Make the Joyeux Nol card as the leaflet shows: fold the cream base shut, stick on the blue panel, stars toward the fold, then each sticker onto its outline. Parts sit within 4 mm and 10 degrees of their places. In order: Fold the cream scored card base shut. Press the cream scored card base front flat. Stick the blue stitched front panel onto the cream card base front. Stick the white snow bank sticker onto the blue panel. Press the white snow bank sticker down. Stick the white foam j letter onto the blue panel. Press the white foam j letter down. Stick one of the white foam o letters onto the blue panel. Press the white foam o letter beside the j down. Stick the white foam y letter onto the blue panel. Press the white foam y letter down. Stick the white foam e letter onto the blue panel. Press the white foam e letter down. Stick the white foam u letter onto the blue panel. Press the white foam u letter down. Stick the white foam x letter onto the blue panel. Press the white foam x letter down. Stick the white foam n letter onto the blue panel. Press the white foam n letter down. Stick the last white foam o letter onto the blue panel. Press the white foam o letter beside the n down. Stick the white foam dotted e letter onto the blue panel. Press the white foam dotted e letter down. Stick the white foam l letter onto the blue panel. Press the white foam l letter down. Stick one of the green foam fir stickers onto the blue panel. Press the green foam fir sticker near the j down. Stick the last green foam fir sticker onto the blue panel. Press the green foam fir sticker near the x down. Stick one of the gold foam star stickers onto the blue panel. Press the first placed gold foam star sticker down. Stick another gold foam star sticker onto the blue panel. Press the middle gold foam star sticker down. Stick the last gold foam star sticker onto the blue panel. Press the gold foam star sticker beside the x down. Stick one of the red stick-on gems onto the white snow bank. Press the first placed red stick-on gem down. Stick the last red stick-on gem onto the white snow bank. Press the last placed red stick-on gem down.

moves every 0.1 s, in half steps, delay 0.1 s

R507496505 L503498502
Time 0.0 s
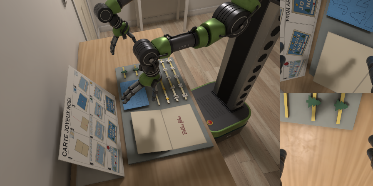C549 R462659474500600500408500461126t500425646i512574647m488574647e518573505 L485659379456588481581548534126t500575645i512426647m488426647e575596417

hold
hold
L502498501
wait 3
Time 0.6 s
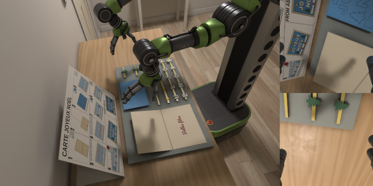C549 R462659474500600500408500461126t500425646i512574647m488574647e518572505 L485659379456588482581548534126t500575645i512426647m488426647e575596417

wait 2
R509496501t500501500i500499500m500499500
R509498494493492500500t500509500i500491500m500491500 L506494502499500502500
R513500485485482497500t500512500i500488500m500488500 L509492504499500504500
R517502473476472495500t500511500i500489500m500489500 L514488505497500508500
R519500462472464495500t500510499i500490499m500490499 L518484506496500509500
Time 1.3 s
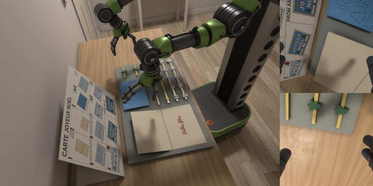C549 R463660472502600495411499455111t500435646i512563647m488563647e518573505 L485658379455587481580549534126t500575645i512426647m488426647e576597417

R521498453463454496500t500511500i500489500m500489500 L523476506496502512500
R520494448458446497500t500511500i500489500m500489500 L527472510495502514500
R520490448457442499500i500496500m500496500 L529468511495502514500
R516484450457440501500t500508500i500494500m500494500 L530466514494502515500
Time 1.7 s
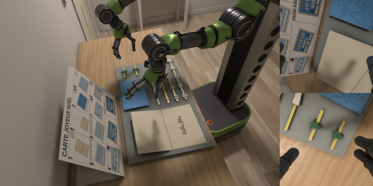C549 R465660462508596474427488433086t500448646i512551647m488551647e520574505 L489654380448583479577556532126t500575645i512426647m488426647e583603420

R512478452457440506500t500502500i500497500m500497500 L531464512494502515500
R510474455457440509500t500503500i500496500m500496500 L532462513494502518500
R507468459459438510500t500509499i500493500m500493500 L534458514494502518500
R505464462461438514500t500521497i500485499m500485499 L536458516494502518500
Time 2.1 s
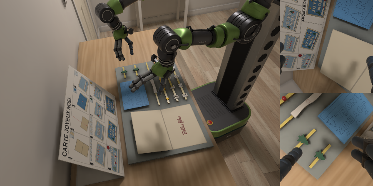C549 R467656453519587455456467417078t500452646i512547647m488547647e521577504 L494648382440577477571564529126t500575645i512426647m488426647e592609423

R502460467463438518500t500504500i500496500m500496500 L536458516493500517500
R500460468464438519500t500493501i500504500m500504500 L537458514493500517500
R498456472465438522500t500488501 L538456515493502517500
R499454474468436524500 L540456516493502517500
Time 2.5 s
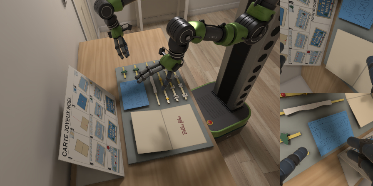C549 R467650446530578446493445417067t500458646i512542647m488542647e523579504 L500640384432569475564572526126t500575645i512426647m488426647e601614427

R498454479471436526500 L543456519493502517500
R500452480472436529500 L545456520493502520500
R498452482475438531500 L547456521493502520500
R499452484477438533500 L547458521492502519500
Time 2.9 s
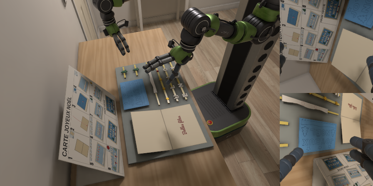C549 R466642442539574446534434433074t500454645i512545647m488545647e525581504 L507632387425560473556580522126t500575645i512426647m488426647e611617431

R500452486480438532500 L550458523493500517500
R502452487481436533500 L553458523493500517500
R502454487483436534500 L554458524493500517500
R503458485486436537500 L557458523492500519500
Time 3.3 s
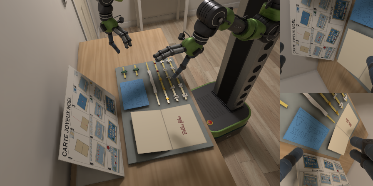C549 R466633439544577453568437462074t500454645i512545647m488545647e527584504 L516625391419550471547586518126t500575645i512426647m488426647e622620436

R503460485488438538500 L559458525493500517500
R504462483489438536500 L559458525493500517500
R506466485491444533500 L554462524492500514500
R505472486493452527500 L549466520494500513500
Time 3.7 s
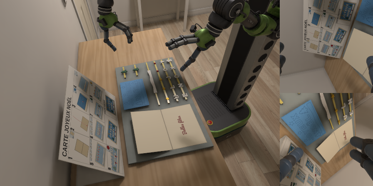C549 R466627436542583464589454496074t500454645i512545647m488545647e529586503 L526617395414541469538591514126t500575645i512426647m488426647e634621442

R505478489494464523500 L539474518496500509500
R503484492496472517500 L530480514497500508500
R503490495497484510500 L519488508
hold
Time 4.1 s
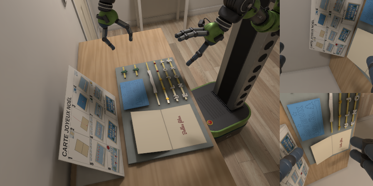C549 R466623434538588471592466518074t500454645i512545647m488545647e531587502 L532613397412535468533594512126t500575645i512426647m488426647e642620446

L503496502
hold
R502498501500500500500
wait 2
L503498502
L505498503
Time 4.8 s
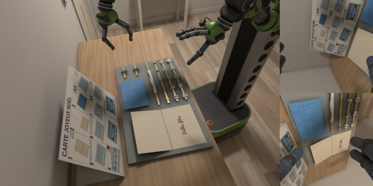C549 R466623434537588471592467520074t500454645i512545647m488545647e531587502 L533612397412534468532594512126t500575645i512426647m488426647e643620446

hold
hold
hold
B500501500
B503508503
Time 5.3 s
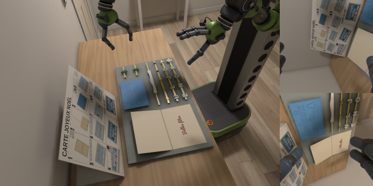C549 R466623434537588471592467520074t500454645i512545647m488545647e531587502 L533612398412534468532594512126t500575645i512426647m488426647e644620446

B507520507
B512534511
B516545515
B519552518
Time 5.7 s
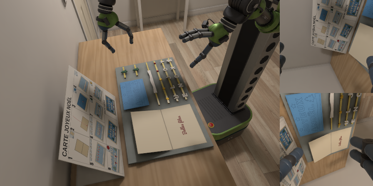C549 R468623425538588471592467521074t500454645i512545647m488545647e532586491 L535612390412534466532594512126t500575645i512426647m488426647e645620438

B519554519
B518551518
B516544516
B512534512
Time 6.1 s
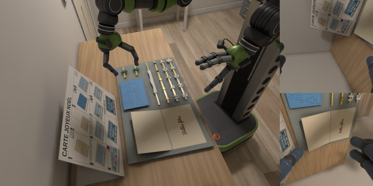C549 R474623388539588474591467526074t500454645i512545647m488545647e534587462 L543613357414535462531594515126t500575645i512426647m488426647e650620415

R498496516 B507521508
hold
hold
hold
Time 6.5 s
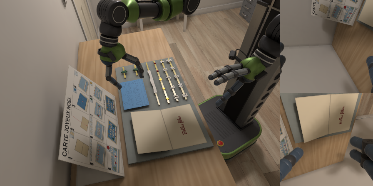C549 R478623374540588475590467529074t500454645i512545647m488545647e536587449 L548613344415534460531594515126t500575645i512426647m488426647e653620405

hold
hold
hold
hold
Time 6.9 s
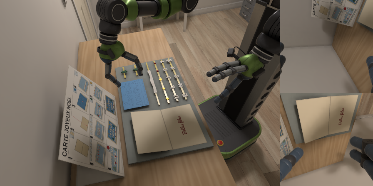C549 R477623376540588475590467529074t500454645i512545647m488545647e535587449 L547612347415534459531594515126t500575645i512426647m488426647e653620405

hold
hold
hold
hold
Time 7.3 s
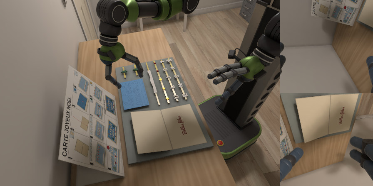C549 R478623375540588475590467529074t500454645i512545647m488545647e536587449 L548612345415534459531594515126t500575645i512426647m488426647e653620405

hold
hold
R502502501 L502504501
R503512502e498512499 L502512501e497514498
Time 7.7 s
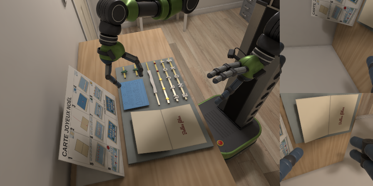C549 R478623375540588475590467529074t500454645i512545647m488545647e536587449 L548612346415534459531594515126t500575645i512426647m488426647e653620405

R502526504e498526499 L502526504e497530498
R502540504e498542499 L503540502e497544498
R502552501e498546499 L502552501e500550500
R502560501e498550499 L502560501e503550502
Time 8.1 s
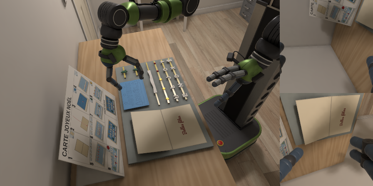C549 R478627375540588475590467529074t500454645i512545647m488545647e536591449 L548617346415534459531594515126t500575645i512426647m488426647e653624405

R502558501e498550499 L502558501e502550501
R502552501e498548499 L500552503e498550499
R502548501e498548499 L500548503e497550498
R500548503e498548499 L500548503e497550498
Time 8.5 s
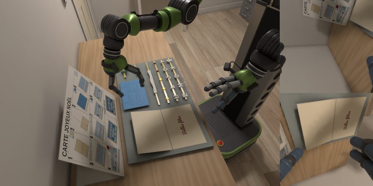C549 R478638375540588475590467529074t500454645i512545647m488545647e536600449 L548627346415534459531594515126t500575645i512426647m488426647e654633406

R500550503e498548499 L502548501e498550499
R500546503e498546499 L502546501e497550498
R502546501e498546499 L502546501e497550498
R502544501e498546499 L502546501e497550498
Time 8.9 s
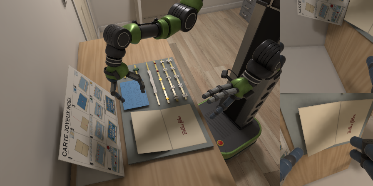C549 R478647375540588475590467529074t500454645i512545647m488545647e536609449 L548636346415534459531594515126t500575645i512426647m488426647e654642406

R503548502e498548499 L502548501e498550499
R503548502e498548499 L503548502e498550499
R503548502e498548499 L503548502e497550498
R502546501e498548499 L500548503e497552498
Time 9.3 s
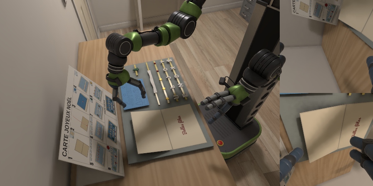C549 R478655375540588475590467529074t500454645i512545647m488545647e536618449 L548645346415534459531594515126t500575645i512426647m488426647e654651406

R502542501e497546498 L500542503e493552495
R500532503e495542497 L500532503e490550493
R500518503 L502518501e492532494
hold
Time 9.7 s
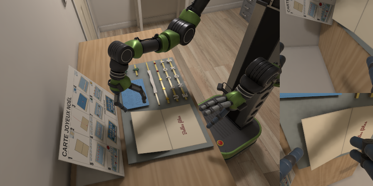C549 R478663375540588475590467529074t500454645i512545647m488545647e536626449 L548652346415534459531594515126t500575645i512426647m488426647e653660405

hold
hold
hold
R502500501
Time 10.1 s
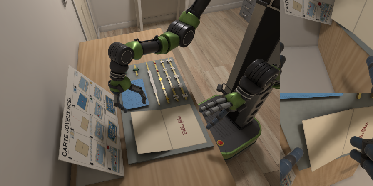C549 R478664375540588475590467529074t500454645i512545647m488545647e536628449 L548653346415534459531594515126t500575645i512426647m488426647e653661405

hold
R502504501 L499506502
R500510503 L496514502
R499522502 L492526501
R498532503 L487536501
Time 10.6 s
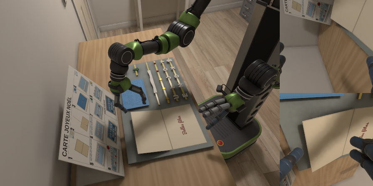C549 R478665375540588475590467529074t500454645i512545647m488545647e536628449 L547654346415534459531594515126t500575645i512426647m488426647e653661405

R496548502 L484546501
R498558503499500502500 L483552500
R504564505 L486556500
R513562506 L490554500
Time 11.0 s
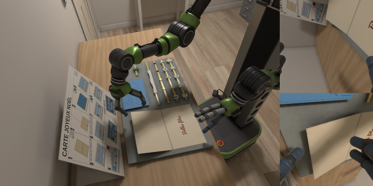C549 R477673375540588475590467529074t500454645i512545647m488545647e536629450 L544662346415534459531594515126t500575645i512426647m488426647e654661406

R524548507 L494542501
R536526508 L499524502
R536508508
R531502508
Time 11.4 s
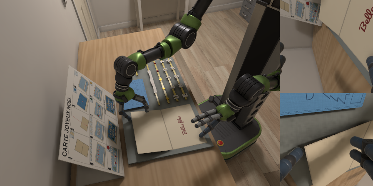C549 R480682376540588475590468529074t500454645i512545647m488545647e539633452 L543670345415534459531594515126t500575646i512426647m488426647e656661407

R519500504
hold
Lt500502499
hold
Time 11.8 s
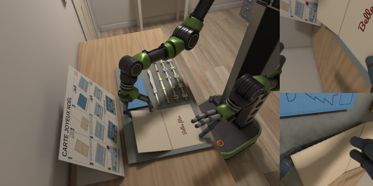C549 R484682377539588475590468529075t500454645i512545647m488545647e542636453 L543670345415535459531594515126t500574646i512426647m488426647e656661406

hold
Lt500503499
hold
R502498504
Lt500503498
Lt500504498
R502498501
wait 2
R506480502 L500502503
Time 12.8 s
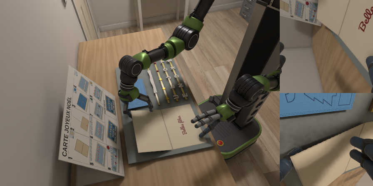C549 R484682377540588475590468529075t500454645i512545647m488545647e542636453 L543670345415534459531594515126t500574646i512426647m488426647e656661406

R510462503
R519438504
R530424506 Lt500504498
R545412510 Lt500505498
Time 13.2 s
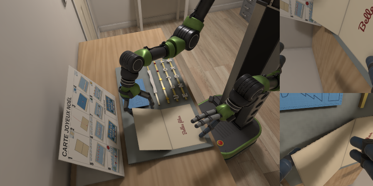C549 R486675377539588475590468529075t500454645i512545647m488545647e543637453 L543670345415534459531594515126t500574646i512426647m488426647e656661406

R561408514
R582412516
R598422521 L502502501
R611440523 Lt500505498
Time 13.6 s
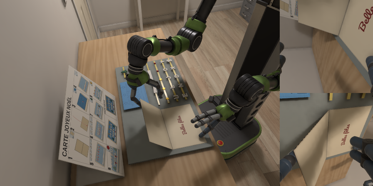C549 R497659380539588474591469529075t500453645i512545647m488545647e547640454 L543670345415534459531594515126t500574646i512426647m488426647e656661406

R622458525
R626480526
R626502526 Lt500506498
R622524525
